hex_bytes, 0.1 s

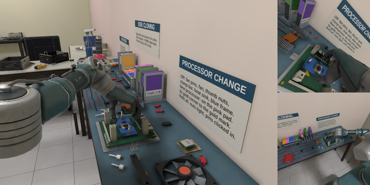R -55 369 650, 3 100 1, 95 -3 32, 59, tips 15 10 124, 24 84 125, 6 84 125, -10 40 66, -21 39 60. Base. Camera 429, 0 38 92, 100 1 0

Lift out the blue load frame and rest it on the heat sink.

7FE80184A800800800622800800800800800800800800800800800800800800800800800800
